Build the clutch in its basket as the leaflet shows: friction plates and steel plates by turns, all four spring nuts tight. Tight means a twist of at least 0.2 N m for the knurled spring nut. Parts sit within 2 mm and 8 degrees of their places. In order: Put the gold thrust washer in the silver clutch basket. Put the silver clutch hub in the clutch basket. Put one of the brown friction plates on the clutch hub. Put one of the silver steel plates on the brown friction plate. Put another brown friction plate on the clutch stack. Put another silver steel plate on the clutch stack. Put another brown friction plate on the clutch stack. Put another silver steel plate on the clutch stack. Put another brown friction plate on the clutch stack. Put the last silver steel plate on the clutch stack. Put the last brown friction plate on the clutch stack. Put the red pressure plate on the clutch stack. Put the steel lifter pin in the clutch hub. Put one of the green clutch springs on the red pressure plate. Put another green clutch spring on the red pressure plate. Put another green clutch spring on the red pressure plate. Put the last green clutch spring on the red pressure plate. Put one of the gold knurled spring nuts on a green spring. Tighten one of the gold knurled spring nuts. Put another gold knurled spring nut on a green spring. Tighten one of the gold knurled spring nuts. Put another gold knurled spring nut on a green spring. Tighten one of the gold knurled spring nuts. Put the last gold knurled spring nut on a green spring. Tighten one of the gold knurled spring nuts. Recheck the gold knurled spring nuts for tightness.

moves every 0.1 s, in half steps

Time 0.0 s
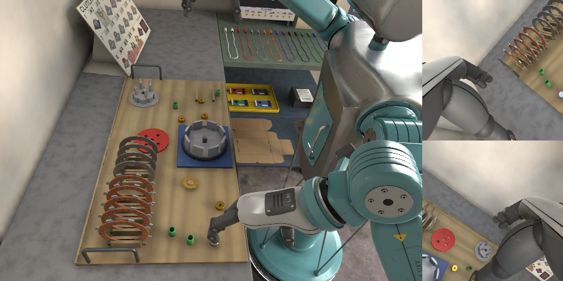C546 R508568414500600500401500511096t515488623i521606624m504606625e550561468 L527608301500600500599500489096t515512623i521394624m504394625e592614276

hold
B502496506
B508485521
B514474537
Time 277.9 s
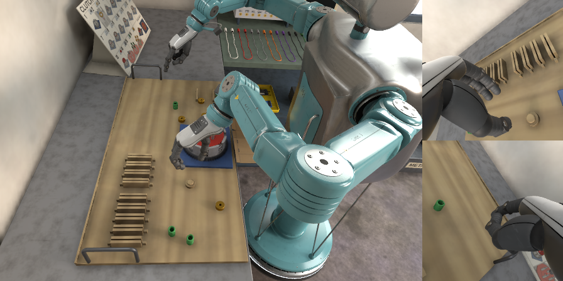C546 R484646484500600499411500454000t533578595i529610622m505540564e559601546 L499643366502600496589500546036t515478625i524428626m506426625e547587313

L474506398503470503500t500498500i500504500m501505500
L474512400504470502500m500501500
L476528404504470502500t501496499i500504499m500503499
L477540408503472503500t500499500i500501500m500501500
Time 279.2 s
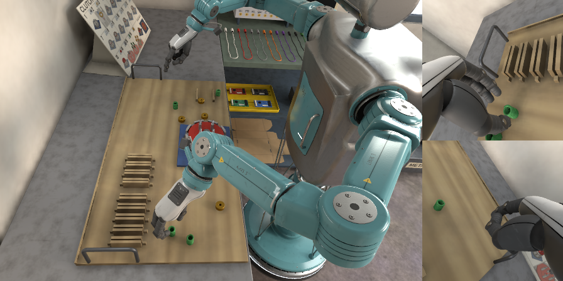C546 R484646484500600499411500454000t533578595i529610622m505540564e559600546 L491659332500600500567500574032t515477625i524430625m506430625e560595300

L500516500
L500526500
L500530500
L500526500
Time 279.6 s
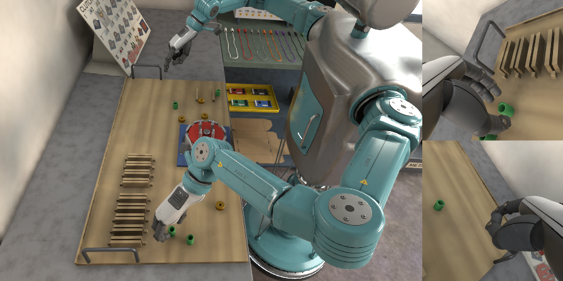C546 R484646484500600499411500454000t533578595i529610622m505540564e559600546 L491663332500600500567500574032t515477625i524430625m506430625e559598300

L500518500
hold
hold
hold
Lt500495500i500505500m500504500
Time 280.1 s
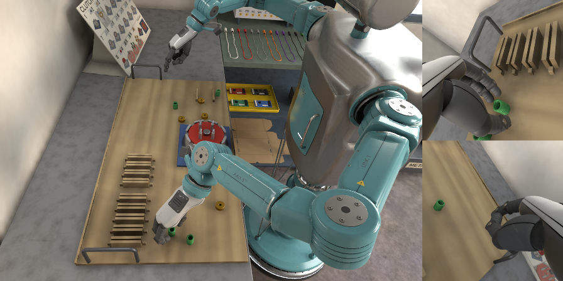C546 R484646484500600499411500454000t533578595i529610622m505540564e559600546 L491666332500600500567500574032t515477625i524430625m506430625e559599301

hold
Lt500495500i500505500m500505500
Lt500495500i500505500m500505500
Lt500495500i500505500m500505500
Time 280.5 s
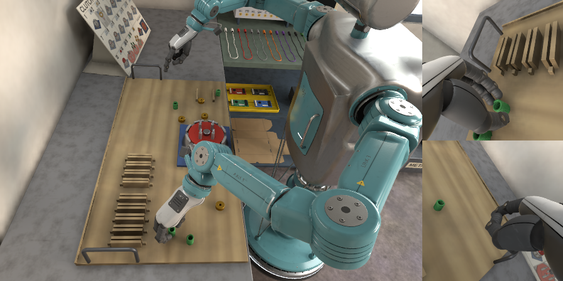C546 R484646484500600499411500454000t533578595i529610622m505540564e559600546 L491666332500600500567500574020t515471625i524436626m506436625e559599301

Lt500495500i500505500m500505500
Lt500495500i500506500m500505500
Lt500495500i500506500m500505500
Lt500498500i500502500m500501500
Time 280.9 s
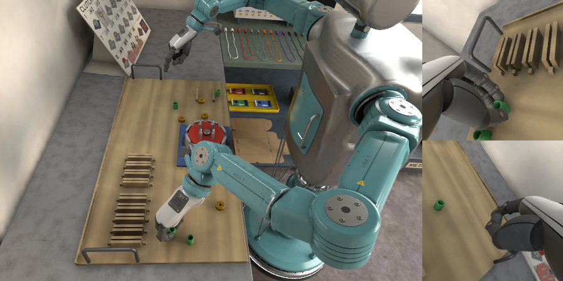C546 R484646484500600499411500454000t533578595i529610622m505540564e559600546 L491666332500600500567500574011t515467625i524441626m507441626e559598301

Lt500494498i499502499m500501499
hold
L500502500t501492498i499505499m500504499
Li500506498
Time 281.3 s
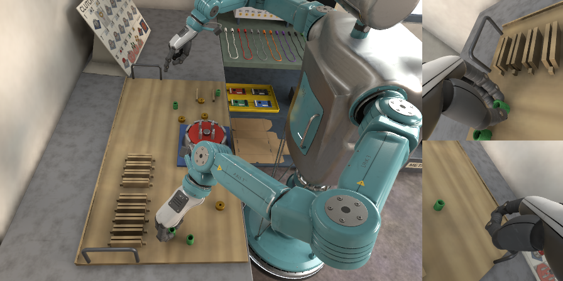C546 R484646484500600499411500454000t533578595i529610622m505540564e559600546 L491666332500600500567500574010t515466625i524441626m507441625e559599301

hold
hold
L501492502
L502482506
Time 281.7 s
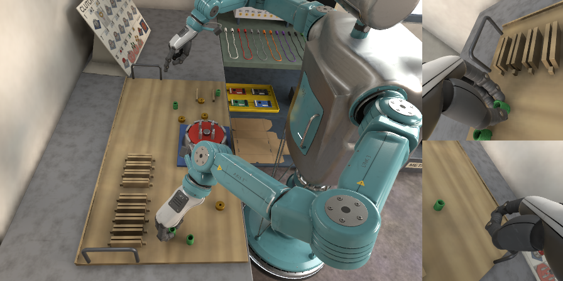C546 R484646484500600499411500454000t533578595i529610622m505540564e559600546 L491665332500600500567500574009t515467625i525442625m507442626e559598301

L505468519i499503499
L510458535
L515448554e478474518
L521446571499500498500e467468529
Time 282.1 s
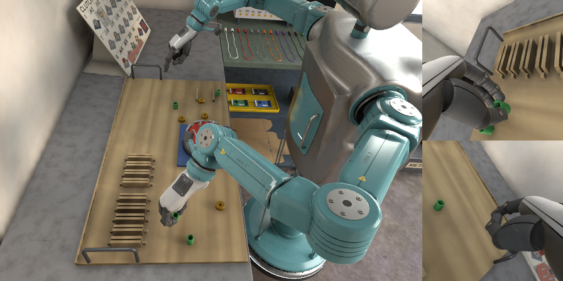C546 R484646484500600499411500454000t533578595i529610622m505540564e559600546 L493657339499600501567500574009t515466625i525442626m507442626e557595302

L523446579
L522444582
L524446581
L525448582e460468550
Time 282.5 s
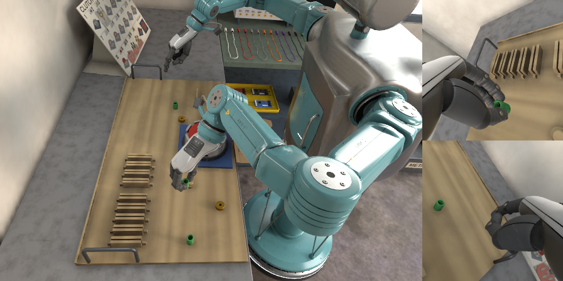C546 R484646484500600499411500454000t533578595i529610622m505540564e559600546 L498645356500600500567500574009t515466625i525442626m507442626e549589310

L525456585e462448559
L525466588e465430572
Re500500500 L527478591e468428582
L528490593e472440589
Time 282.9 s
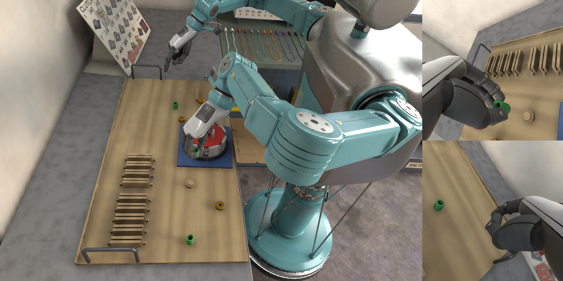C546 R484646484500600499411500454000t533578595i529610622m505540564e559600546 L503637375500600500567500574009t515466625i525442626m507442626e541576325

L528498596e474454593
L526500597e476472594
L529500597e484472598
L528500596e489478598
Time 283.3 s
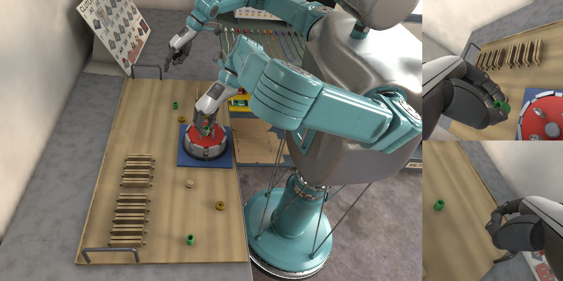C546 R484646484500600500411500454000t533578595i529610622m505540564e559601546 L509637396500600500567500574009t515466625i525442626m507442626e536568346

L525504585e492490586
L522510572
L514514550
L507514528t502492498m499504498
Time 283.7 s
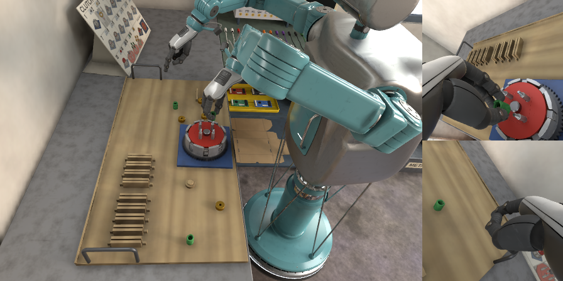C546 R484646484500600499411500454000t533578595i529610622m505540564e559601546 L514639411500600500567500574009t515466625i525442626m507442626e535568362

L503510510
hold
hold
hold
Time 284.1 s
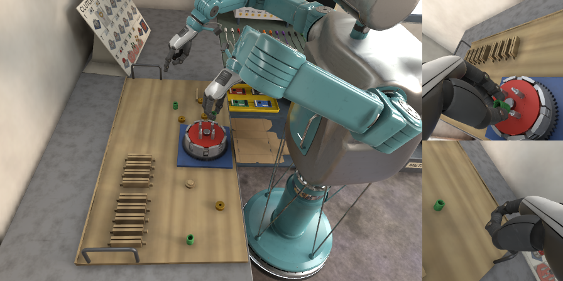C546 R484646484500600499411500454000t533578595i529610622m505540564e559601546 L514640413500600500567500574009t516466625i525442626m506442625e534569363

hold
L500502500503500500500
L500506497504500499500
L500512497504500499500
L500520500
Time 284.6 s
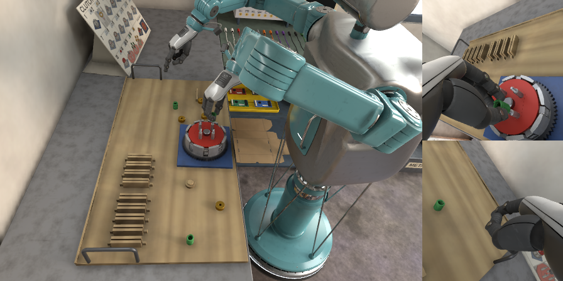C546 R484646484500600499411500454000t533578595i529610622m505540564e559601546 L514641413500600502567498574009t516466625i525442626m506442625e534570362

L500526500502500499500
L500532500
L500532500
L500528500
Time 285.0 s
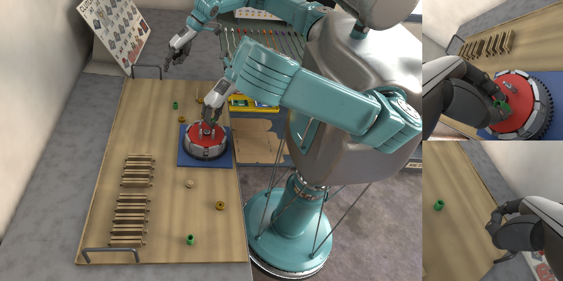C546 R484646484500600499411500454000t533578595i529610622m505540564e559601546 L514648413501600503567497574009t516466625i525442626m506442625e532573363

L500520500t500494498m500502499
L500510500t500498500i500501500m500501500
Lt500501500i500499500m500499500
Lt500501500i500499500m500499500
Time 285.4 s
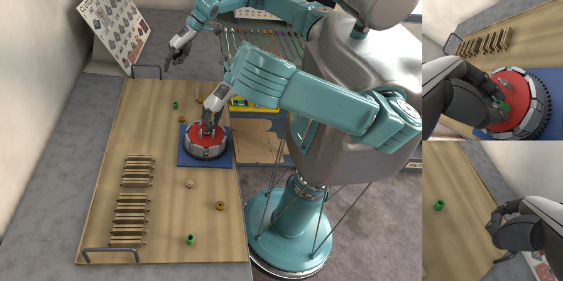C546 R484646484500600499411500454000t533578595i529610622m505540564e559601546 L514650413501600503567497574011t516467625i525441626m506442626e532575363

Lt500502500i500498500m500498500
Lt500502500i500497500m500497500
Lt500505500i500494500m500494500
Lt500503500i499496500
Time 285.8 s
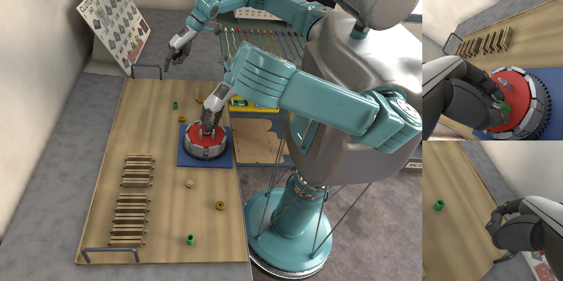C546 R484646484500600499411500454000t533578595i529610622m505540564e559601546 L514650413501600503567497574017t516470625i525437626m506438625e532575363

hold
Lt500500499
hold
hold
Lt499500500
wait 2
L500492500
